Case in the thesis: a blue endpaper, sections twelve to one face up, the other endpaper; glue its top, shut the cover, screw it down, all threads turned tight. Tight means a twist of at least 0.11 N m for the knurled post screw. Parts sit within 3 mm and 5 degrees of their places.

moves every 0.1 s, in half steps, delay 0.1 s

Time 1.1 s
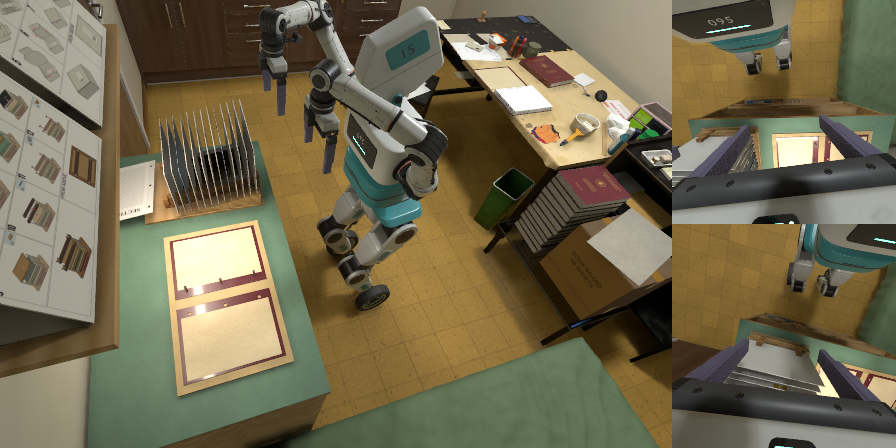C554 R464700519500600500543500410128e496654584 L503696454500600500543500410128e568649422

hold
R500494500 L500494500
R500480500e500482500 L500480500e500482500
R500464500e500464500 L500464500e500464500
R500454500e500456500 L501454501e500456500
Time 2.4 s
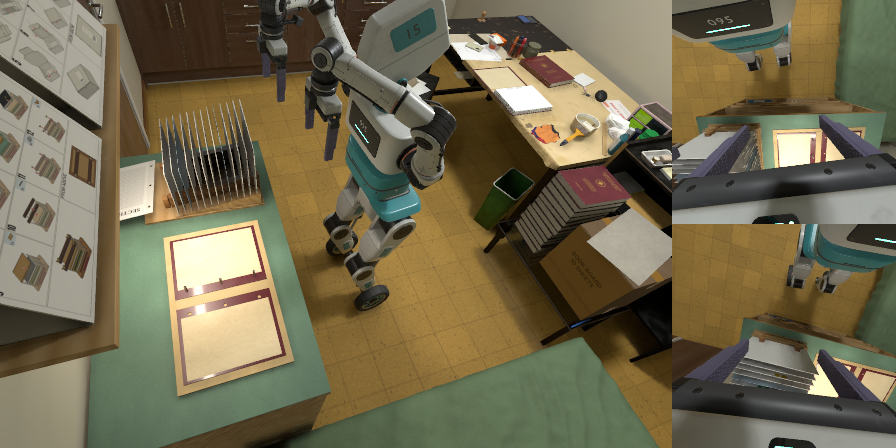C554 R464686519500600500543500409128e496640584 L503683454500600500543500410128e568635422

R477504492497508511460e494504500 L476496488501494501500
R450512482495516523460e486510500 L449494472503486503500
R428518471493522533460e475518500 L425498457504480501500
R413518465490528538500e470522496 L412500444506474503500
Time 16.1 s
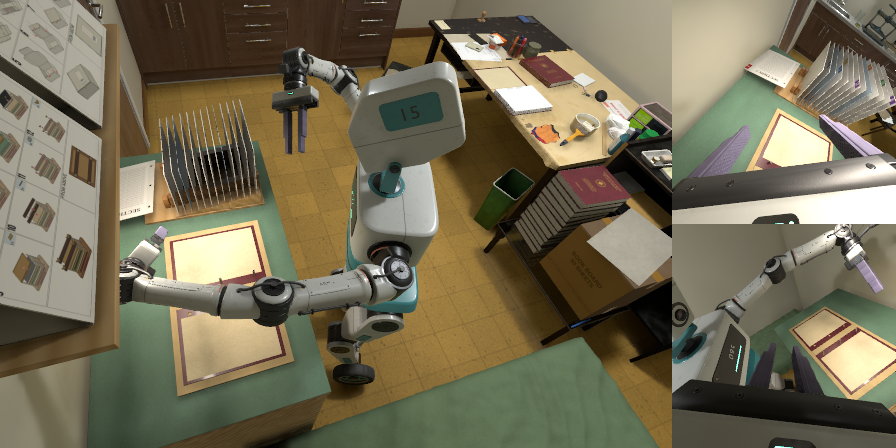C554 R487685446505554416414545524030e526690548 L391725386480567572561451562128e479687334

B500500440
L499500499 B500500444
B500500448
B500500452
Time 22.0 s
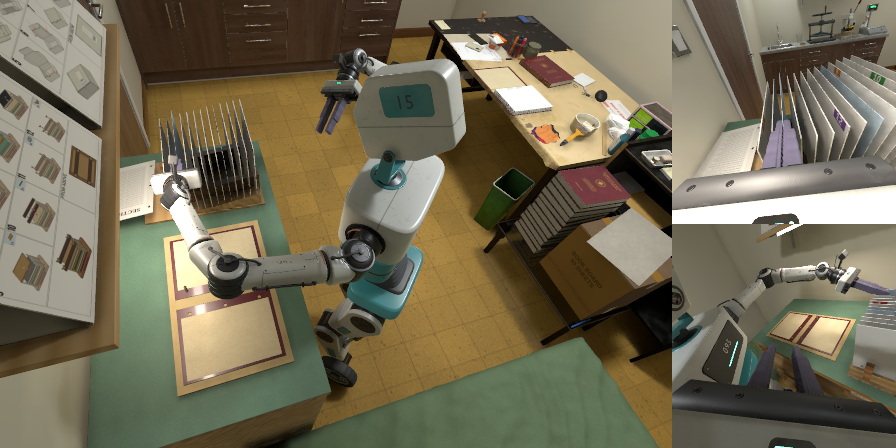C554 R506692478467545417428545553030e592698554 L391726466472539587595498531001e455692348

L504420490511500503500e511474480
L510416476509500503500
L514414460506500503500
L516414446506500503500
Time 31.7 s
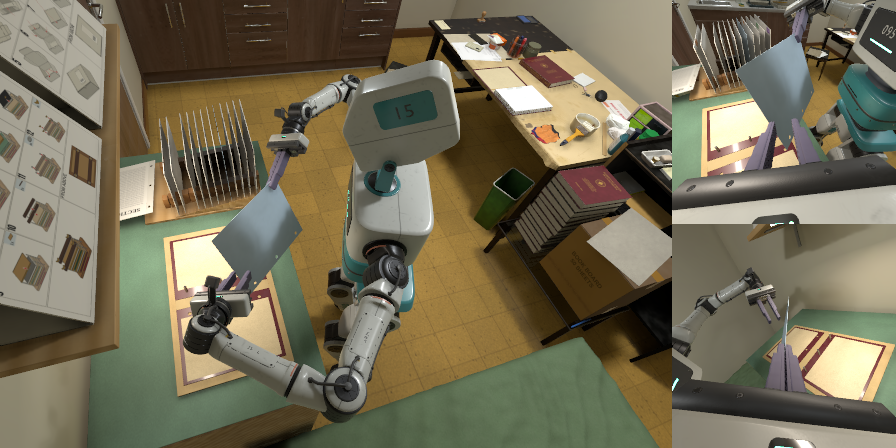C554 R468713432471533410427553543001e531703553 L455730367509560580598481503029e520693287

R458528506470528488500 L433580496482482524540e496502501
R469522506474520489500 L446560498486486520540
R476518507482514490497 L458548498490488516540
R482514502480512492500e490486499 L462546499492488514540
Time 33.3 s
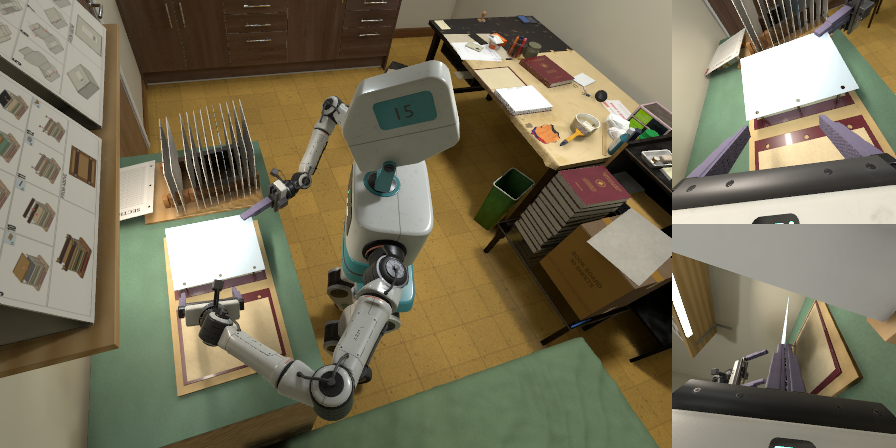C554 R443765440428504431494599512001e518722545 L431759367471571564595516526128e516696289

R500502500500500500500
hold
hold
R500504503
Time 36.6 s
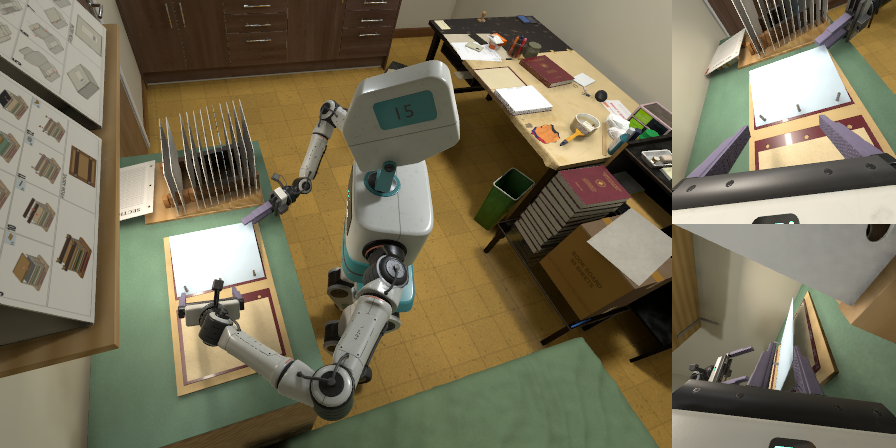C554 R443772439427510432492597523040e517724543 L431759367471571564595516526128e516696289

hold
hold
hold
hold
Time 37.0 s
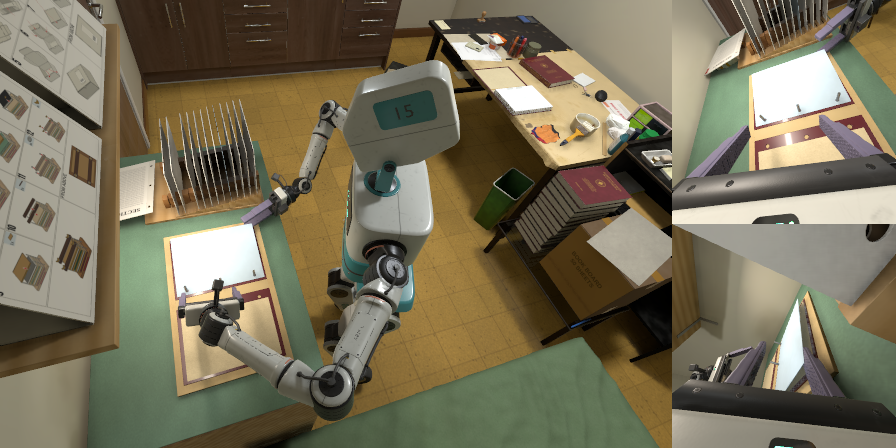C554 R443772440427510432492597523070e517724543 L431759367471571564595516526128e516696289

hold
R511500514
R523500528
R527500532
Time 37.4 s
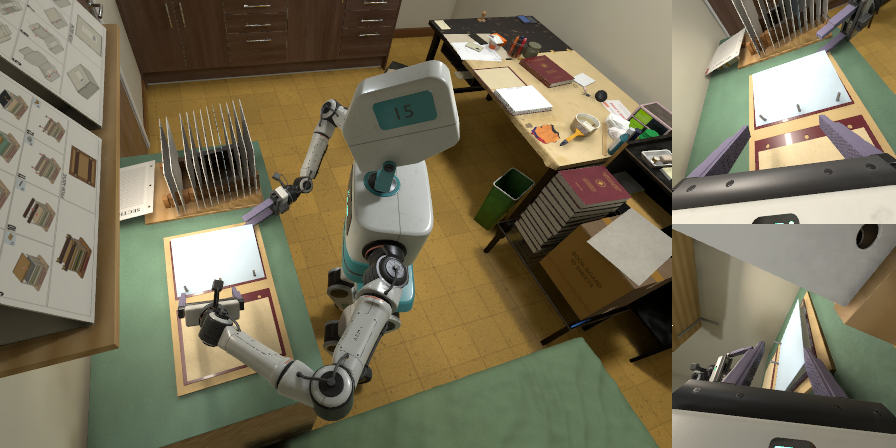C554 R445772442427510432492597523070e518724544 L431759367471571564595515526128e516696289

R529496531
R530488529499498501500
R528474522499496501492
R521448487496488504500e514476511
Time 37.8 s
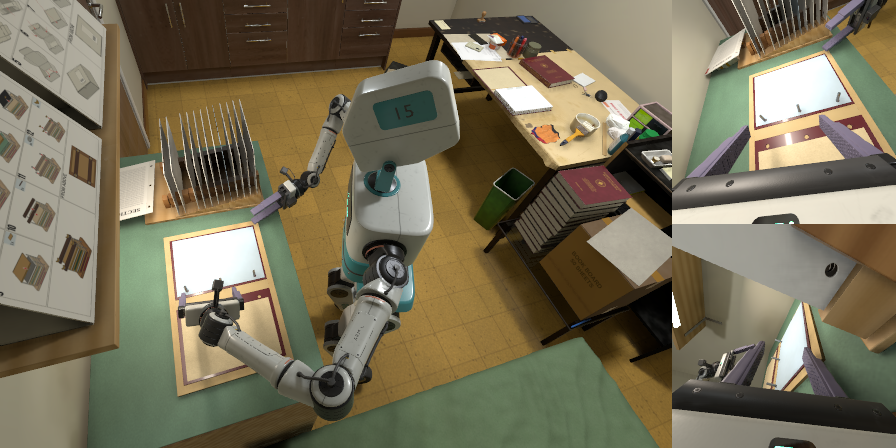C554 R452770448427510432492597523070e526721549 L431759367471571564595516526128e516696289

R511426449493482507500e486482497
R509420431494478509500e474486492
R516420429494476509492e474486492
R525420429497474509500
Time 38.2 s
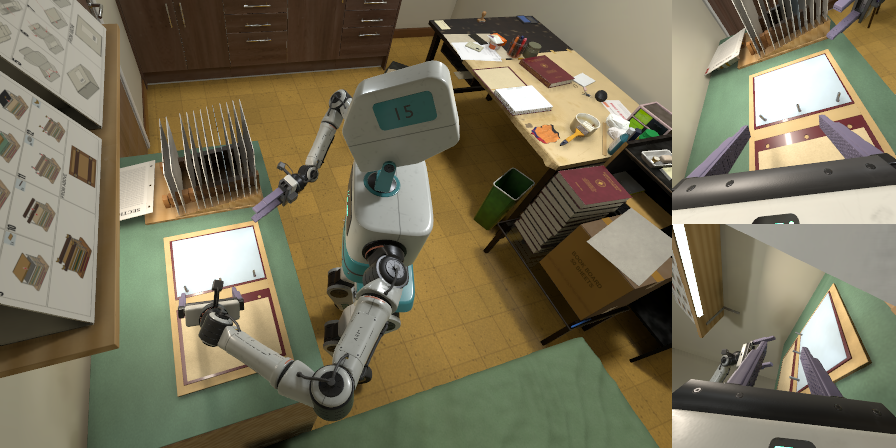C554 R454755438437503422484597517055e525717550 L431759367471571564595515526128e516696289

R530422429500474508492
R540430430501472507500
R549434430504468507492
R557444430511466506500e466466486
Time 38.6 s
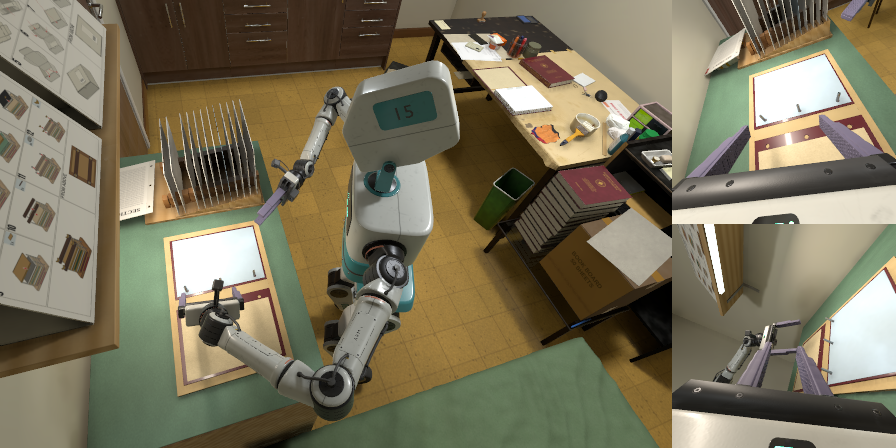C554 R462739422455501411475596513039e520713548 L431759367471571564595516526128e516696289

R566456430517466505492e457456478
R570476437525466503500
R566498447533468501492e453424465 Le501500501
R552518464538476498500e454390455
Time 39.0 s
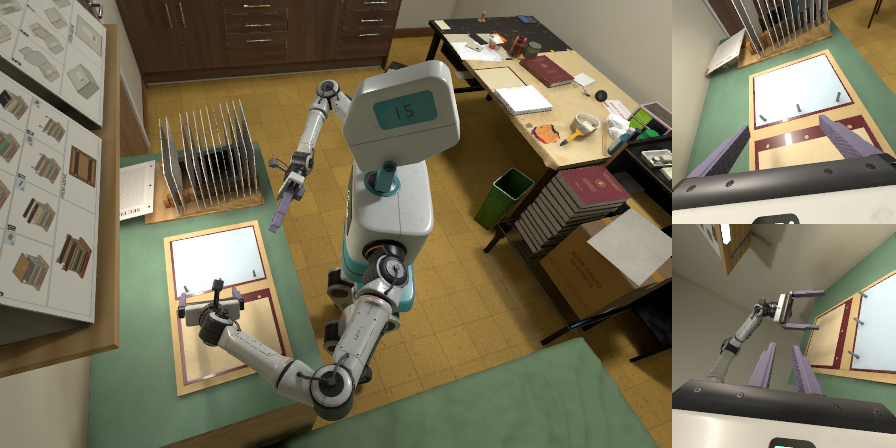C554 R476731408478515404468592521023e512704544 L431759367471571564595516526128e516696289

R537536480542482497492e463362441
R518540493537490497500e477370435
R503534503530498495497e490392439
R499520504517500497500e497436460
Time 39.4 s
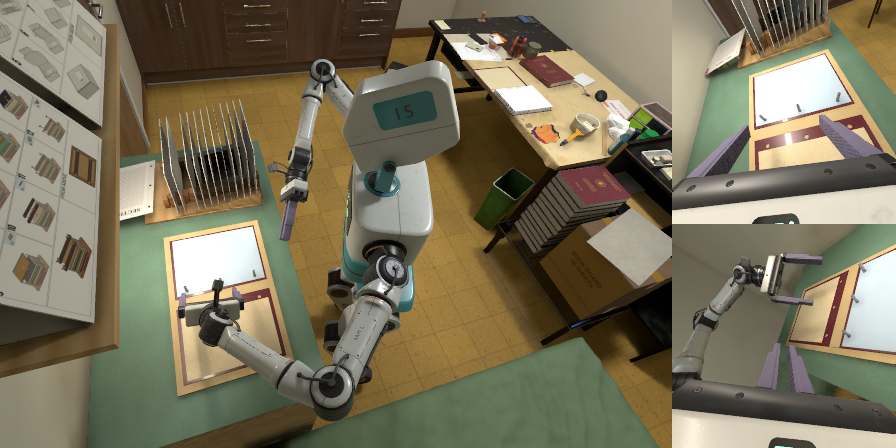C554 R482738404490542410467584543011e503679532 L431759367471571564595515526128e516697289

R500506503 L500500500
hold
hold
R501500499501500501500
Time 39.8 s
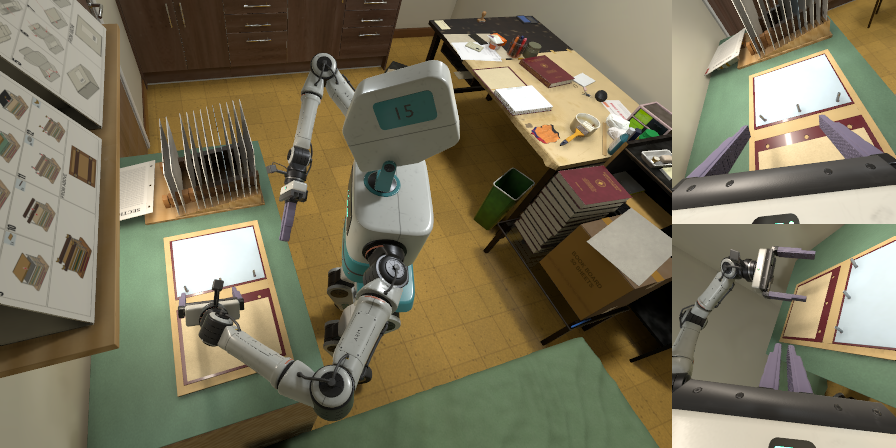C554 R482740405490546412468582547011e503670527 L431759367471571564595516526128e516696289

hold
B500500504
B500500517
B500500535
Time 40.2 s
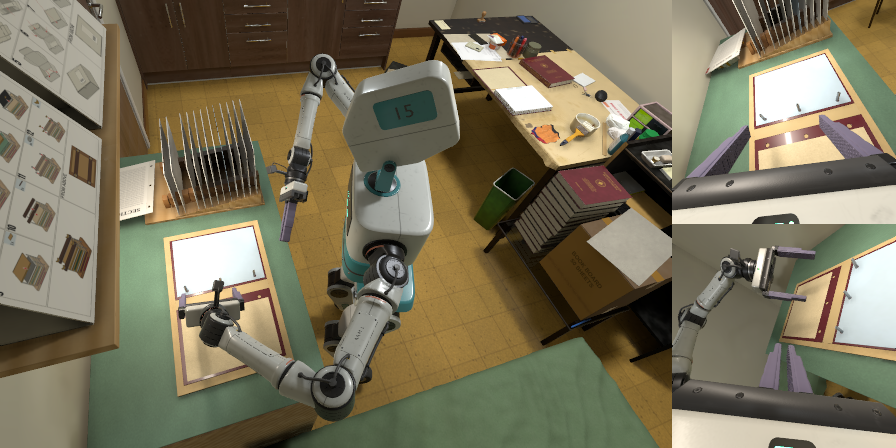C554 R483740404491547412467582547011e503671528 L432759366470571564595516527128e516696289

R500498497 L501500496 B500500550
B500500557
B500500557
R500500500 B500500548
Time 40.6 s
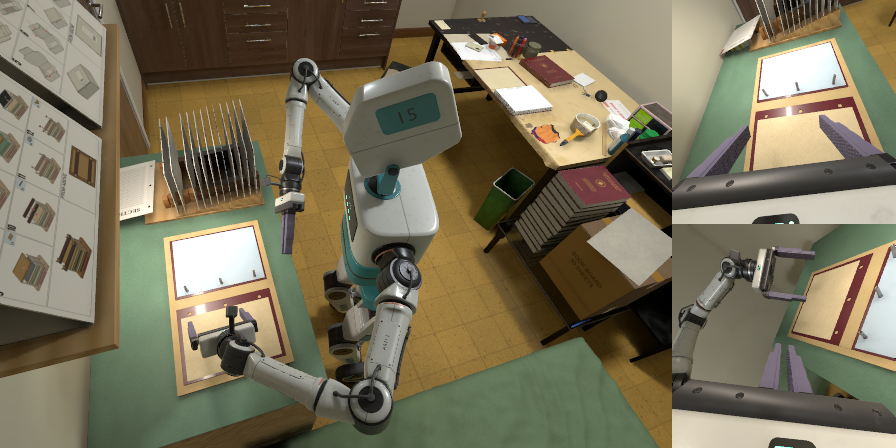C554 R486740391504547412460582541011e488671518 L441759345461571558590516542128e535697283

B500500533
B500500514
R499500504 L497500503
hold
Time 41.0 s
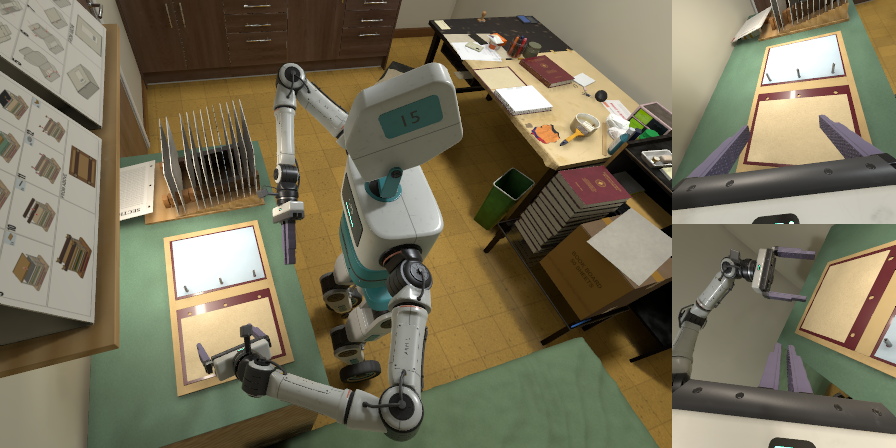C554 R488740385511547412457582538011e478671509 L448759336456571555586516549128e549697281

R500500500
hold
hold
hold
R484500493510508501500
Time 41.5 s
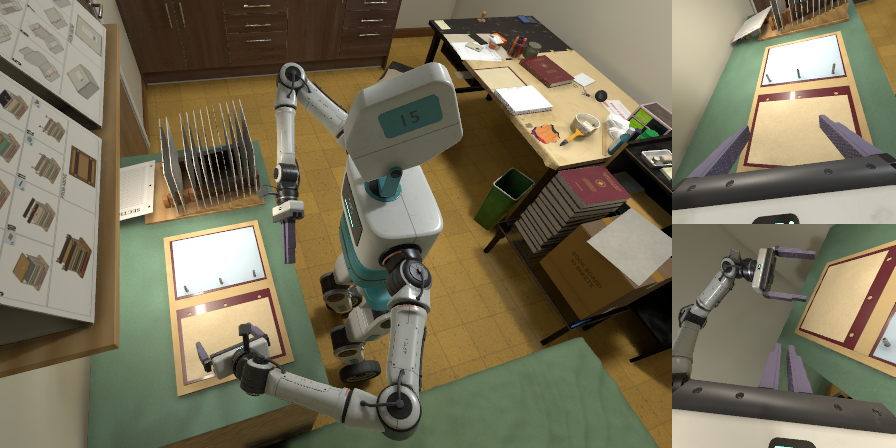C554 R488740385511547412457582538011e479671510 L447759336456571555586516548128e548696281

R467500488521516504500
R445496488527526507500
R425490491528536508500
R414484497524542510500e500470463
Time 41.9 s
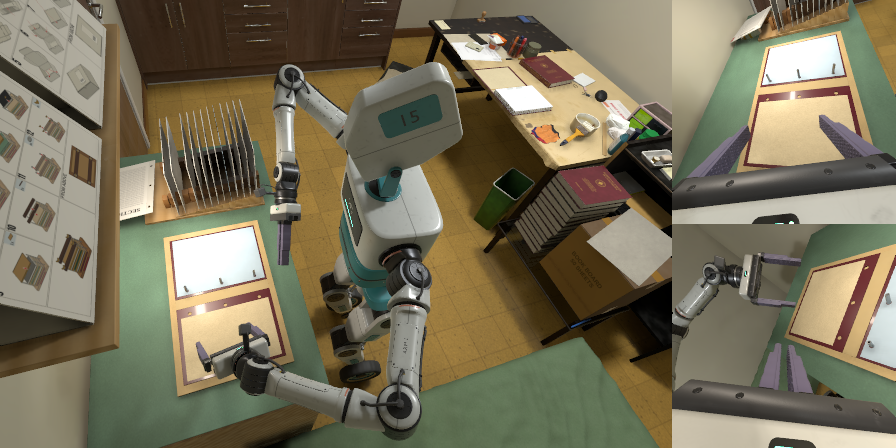C554 R481740383500558419460575553011e477672508 L447759336456571555586516549128e548696281

R408480502520546511500e504460462
R407478512517548511500e507460465
R407476521516548510500e510462465
R407478529514548508500e511464466
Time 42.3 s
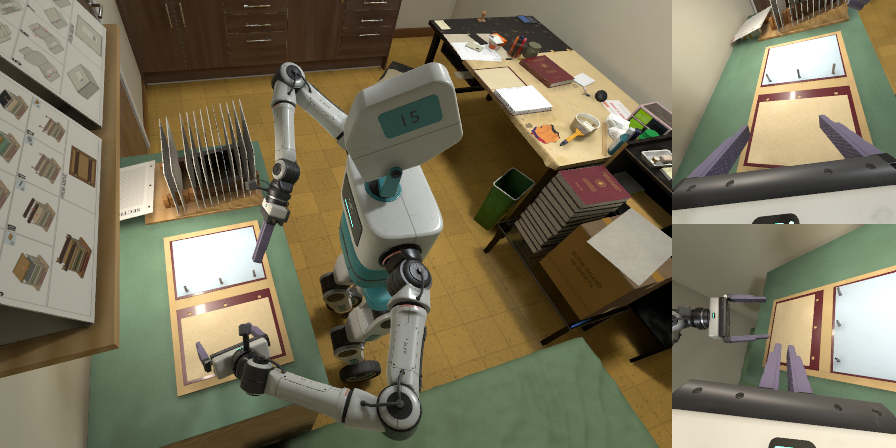C554 R462736384471569434477562575011e477665500 L447759336456571555586516549128e548696281

R411480536513548507500e511468466
R416484543514548508500e510470465
R420486550514548508500e510472462
R424488557516548507500e510476462
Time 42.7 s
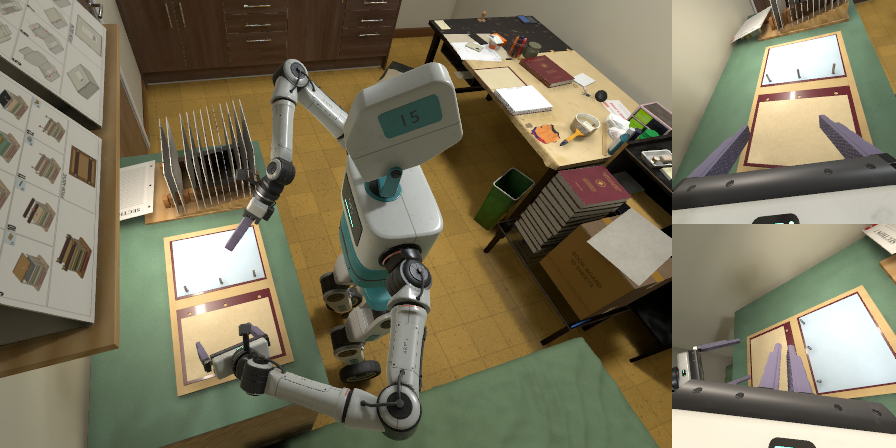C554 R442731392447573457504553585011e479658492 L447759336456571555586516549128e548696281

R428492564517546505500e510480462
R436494571518546507500
R443494575520546505500
R451496581521546504500
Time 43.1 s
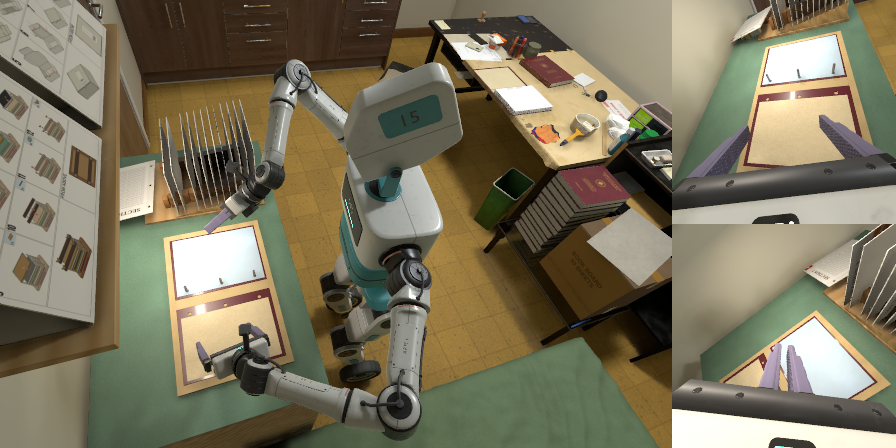C554 R427729406433574488532543584011e481653484 L447759336456571555586516549128e548697281

R457498584524544504500
R465500587527544504500e501496453
R474498587527544504500
R482494586528542503500
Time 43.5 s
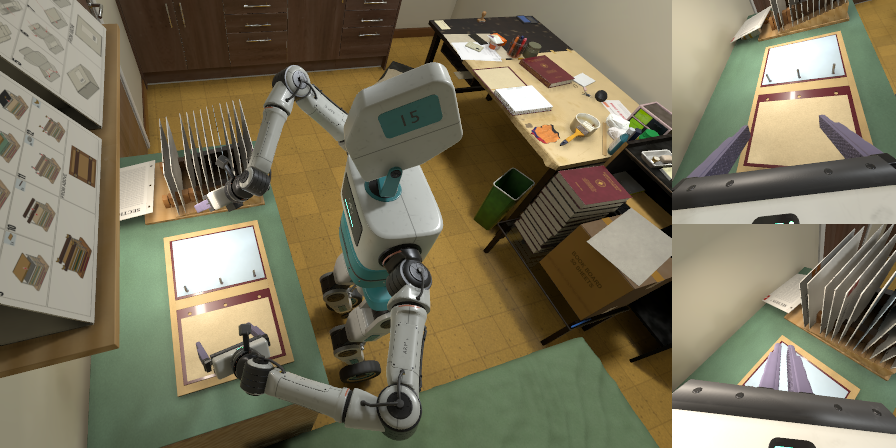C554 R417729425434571524559530575011e481653476 L447759336456571555586516549128e548696281

R488492586530540501500
R495488585531540500500
R502488581533540498500
R509484576533538498500
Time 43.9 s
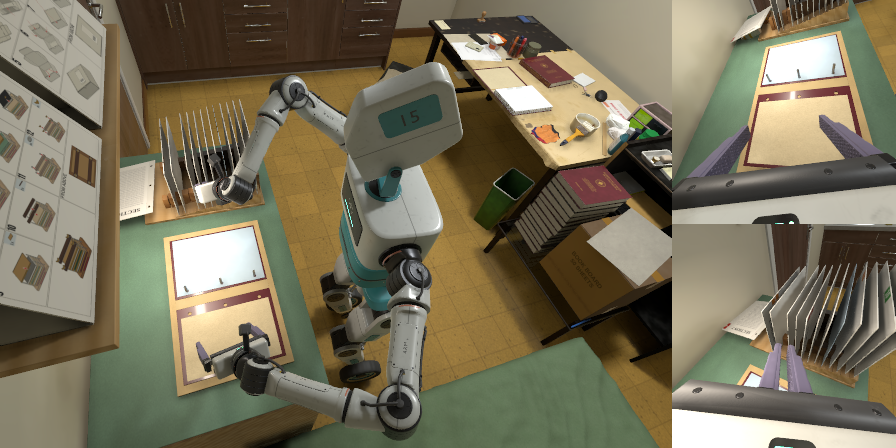C554 R415727444446561558580515558011e480655467 L447759336456571555586516549128e548696281

R512480571531536497500
R513480558527530498500
R512484539518522498500
R507490518511512500500
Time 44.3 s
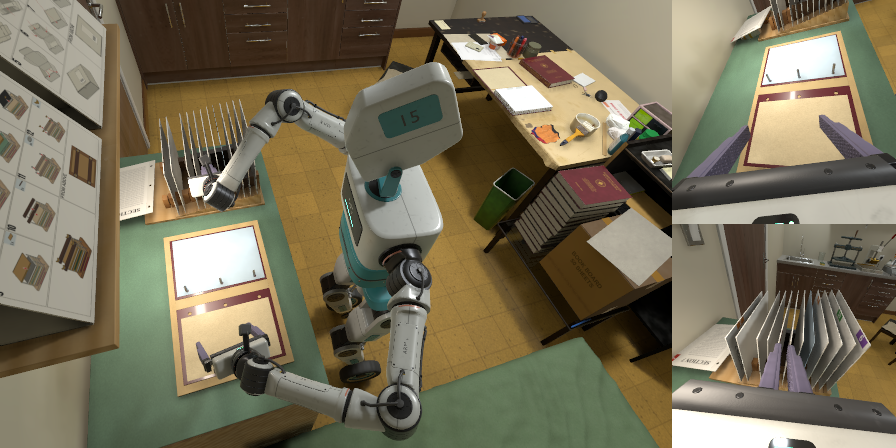C554 R417723459467546582593502537011e477660461 L447759336456571555586516549128e548696281

R503498506
hold
hold
R496504510
